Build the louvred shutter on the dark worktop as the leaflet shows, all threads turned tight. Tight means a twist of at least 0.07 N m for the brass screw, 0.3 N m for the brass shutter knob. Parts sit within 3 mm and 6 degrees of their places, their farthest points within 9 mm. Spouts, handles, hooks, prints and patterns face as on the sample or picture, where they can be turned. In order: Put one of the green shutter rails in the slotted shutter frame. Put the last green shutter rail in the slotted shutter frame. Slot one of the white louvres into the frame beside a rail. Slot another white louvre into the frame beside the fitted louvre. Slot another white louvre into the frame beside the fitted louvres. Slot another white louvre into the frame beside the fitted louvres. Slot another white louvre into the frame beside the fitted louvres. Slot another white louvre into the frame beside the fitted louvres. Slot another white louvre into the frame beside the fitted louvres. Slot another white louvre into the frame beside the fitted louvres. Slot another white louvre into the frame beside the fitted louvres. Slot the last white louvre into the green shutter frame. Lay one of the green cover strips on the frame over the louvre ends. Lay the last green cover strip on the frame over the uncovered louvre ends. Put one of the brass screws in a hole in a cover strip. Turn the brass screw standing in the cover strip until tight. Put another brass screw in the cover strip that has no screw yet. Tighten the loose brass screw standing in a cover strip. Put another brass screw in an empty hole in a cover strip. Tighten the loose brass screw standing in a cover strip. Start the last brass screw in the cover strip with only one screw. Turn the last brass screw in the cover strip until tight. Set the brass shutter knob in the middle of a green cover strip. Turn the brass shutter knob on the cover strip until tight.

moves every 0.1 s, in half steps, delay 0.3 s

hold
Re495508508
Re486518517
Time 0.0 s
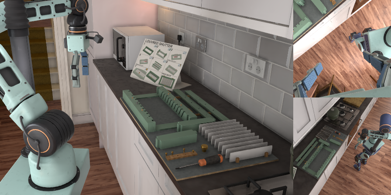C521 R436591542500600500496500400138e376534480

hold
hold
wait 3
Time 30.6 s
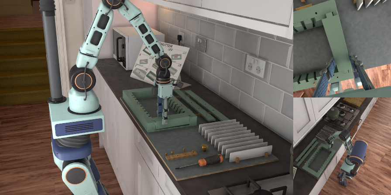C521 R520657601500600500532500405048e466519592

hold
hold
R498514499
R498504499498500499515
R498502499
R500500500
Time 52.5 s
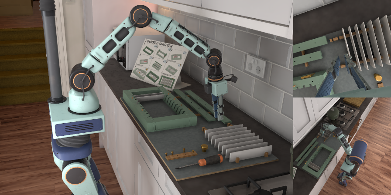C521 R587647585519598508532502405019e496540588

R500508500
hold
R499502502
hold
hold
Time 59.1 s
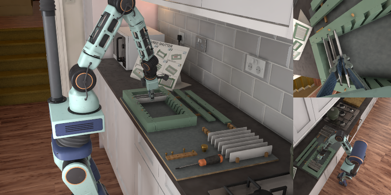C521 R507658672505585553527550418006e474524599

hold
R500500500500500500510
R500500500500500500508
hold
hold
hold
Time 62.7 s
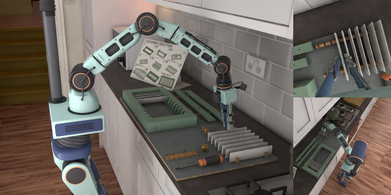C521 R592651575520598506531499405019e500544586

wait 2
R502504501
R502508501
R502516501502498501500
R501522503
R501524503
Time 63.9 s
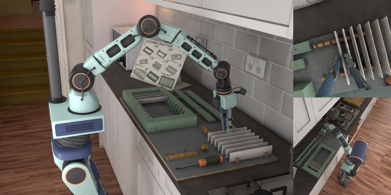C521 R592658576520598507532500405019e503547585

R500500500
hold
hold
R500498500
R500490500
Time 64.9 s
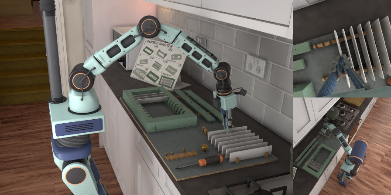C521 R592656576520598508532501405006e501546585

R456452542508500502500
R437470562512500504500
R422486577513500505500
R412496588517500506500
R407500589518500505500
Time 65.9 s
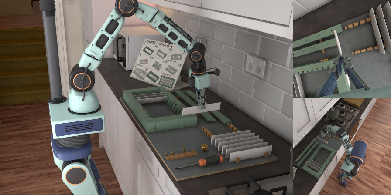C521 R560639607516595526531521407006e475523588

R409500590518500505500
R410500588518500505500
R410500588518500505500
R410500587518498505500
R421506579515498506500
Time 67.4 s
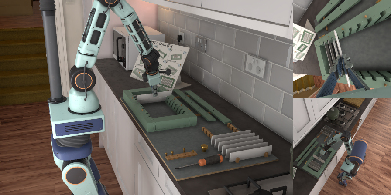C521 R511645656509583555528550418006e459516592

R503512508
R498514508
R495512506
R495510504
R497512505499500502500
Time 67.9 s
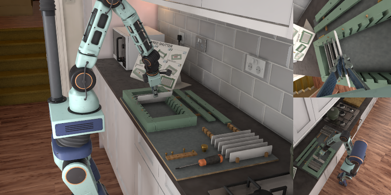C521 R511647658510584554528550418006e462517593

R498516508499498502500
R498522513498496504500
R498528517498496504500
R498530517498498504500
R496528516501498503500
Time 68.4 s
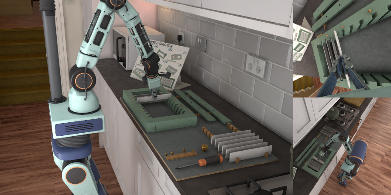C521 R510652660507584553528550418006e466519595

R496520512501498503500
R499514506
R498508504
hold
hold
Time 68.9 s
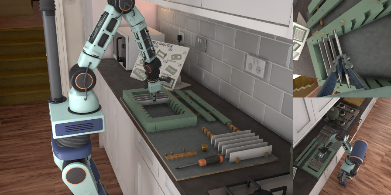C521 R510658664504585553527550418006e473523598

R500500500498500499510
R500500500498500499508
hold
hold
hold
hold
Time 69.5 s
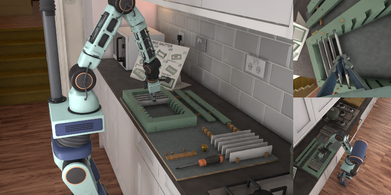C521 R510658664505585552527549418006e473523598

hold
R502492496
R503484490
R507468481
R513456471500500500505
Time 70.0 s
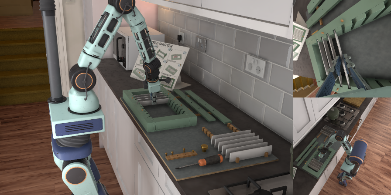C521 R510658664505585552528549418014e472523598

R528454454498500499500
R543460439494500499500
R561474426490500497500
R575486415487500495500
R582496410486500497500
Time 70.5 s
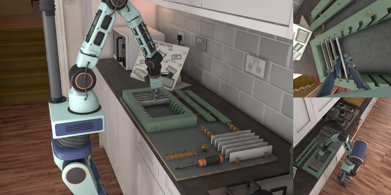C521 R514648655505585552528548417019e464518594

R588500408484500496500
R590500404483500494500
R587500405483500494500
R587500405485500494500
R589500406485500494500
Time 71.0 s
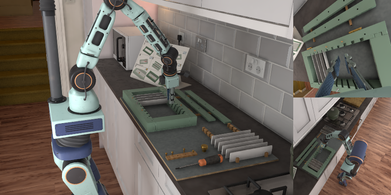C521 R536645631508591540530536412019e470520591

R590500404483500494500
R587500405483500494500
R588500403483502494500e548534498
R590500404483502494500e548540498
R589500406483500494500e550544490
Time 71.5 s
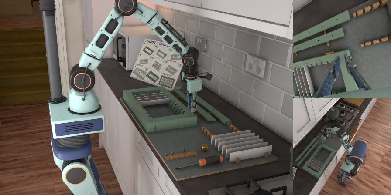C521 R561645605513596526531521407019e482527589

R586500407483500494500e552546486
R580506415486500493500e548546484
R569514427488500494500e544546484
R549520449491500495500e533538488
R530526468495500497500
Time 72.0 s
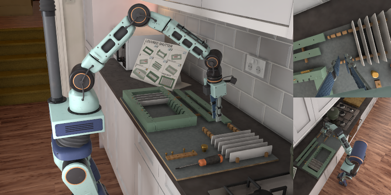C521 R587646577518598511532505405019e497540586

R514524485497500496500
R505516496
R499508502
hold
hold
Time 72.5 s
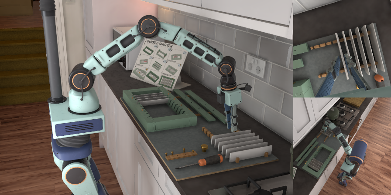C521 R594651568520598506532500405019e503547584

hold
R500504500
R500508500
R500516500
R499522502502502501500
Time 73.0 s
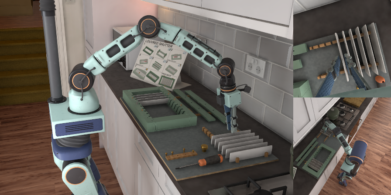C521 R594652569520598506532499405019e503547584

R499524502
R502522501
R499518502
R499512502502500501481
hold
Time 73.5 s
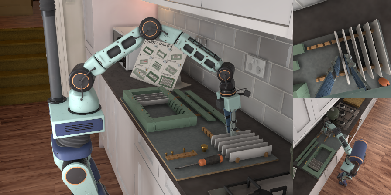C521 R594657569520598507531500405019e504550583

hold
hold
hold
hold
R500498500
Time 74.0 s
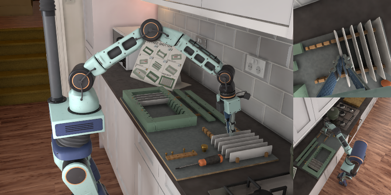C521 R594659569519598508531501405006e505550583

R500490500
R500480500
R500460500
R499442502
R490434511502500501500
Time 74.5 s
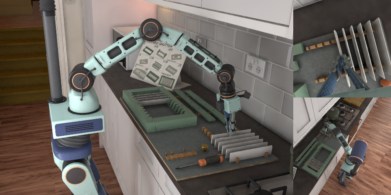C521 R594656569519598508531501405006e504549583

R476436524504500502500
R456452542508500502500
R438470560512500504500
R423486575514500503500
R415496587516502504500
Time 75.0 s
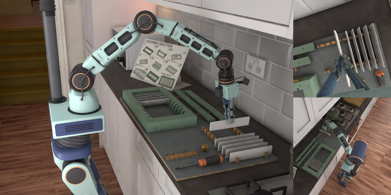C521 R587640576519597512531505405006e496539584

R409500590517500506500
R409500590517500506500e446462513
R410500588518500505500e445466510
R410500588518500505500e448468505
R410500588520500506500e450472501
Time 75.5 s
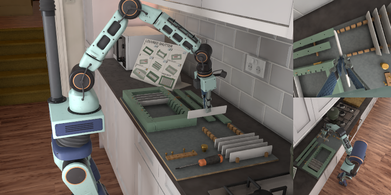C521 R565639597516596524530519406006e480526588

R410500588518500505500
R409500590518498505500
R410500588517500506500
R410500588517500506500
R413502586518500505500
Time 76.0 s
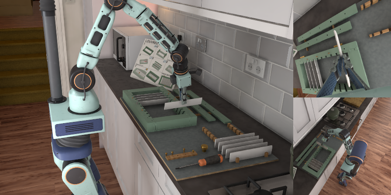C521 R540639622513591540529535411006e465518589

R424506578516500504500
R437512566512500504500
R457518550508498502500
R475520532
R489518517504500502500
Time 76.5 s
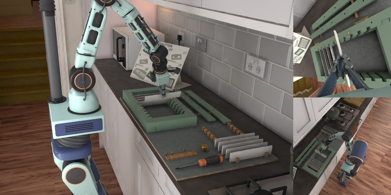C521 R518641644510585552527548416006e456515590

R497512510
R500506504
hold
hold
hold
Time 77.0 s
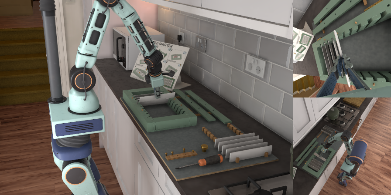C521 R515645649509583554527550418006e459516591

R498504499498500499500
R495510502499498497500
R495514504
R497514505500500500500
R497512505
R495510506
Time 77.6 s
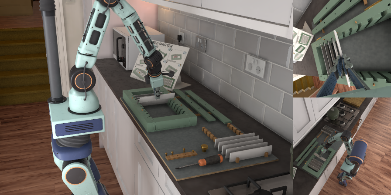C521 R514646649510584554528550418006e460516591

R496512507
R498516508499498502500
R498522513
R496530516498496504500
R496530516498496504500
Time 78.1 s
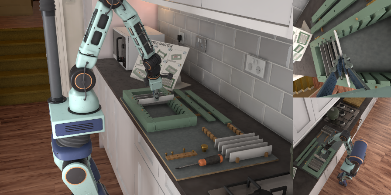C521 R513650651510584554527550418006e464518592

R497528514498498504500
R496522512499498502500
R498514508
R501506503
hold
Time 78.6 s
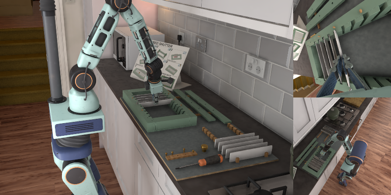C521 R512657655505585553528550418006e472522596

hold
R500502500499500497510
R500502500499500497508
R499502502500500500500
hold
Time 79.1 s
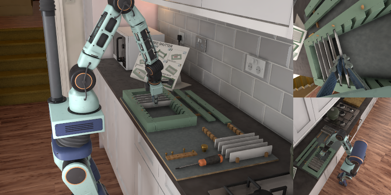C521 R512658656504585553528550418006e472522596

R501496498
R504488493
R506476485
R509460478
R519454463498500499505
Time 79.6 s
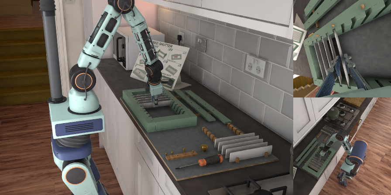C521 R512658656504585553528550418014e472522596

R534454448495500497500
R552466434492500498500
R569480423488500496500
R581492413487500495500
R585496409484500496500
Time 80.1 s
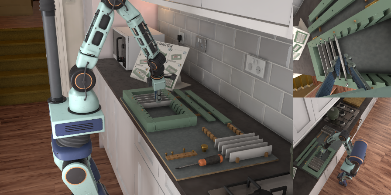C521 R520646643506586550529546416019e463518592

R587498405484500496500
R590500404483500494500
R589502406483502494500
R586500407483502494500
R586500407485500494500e545528500
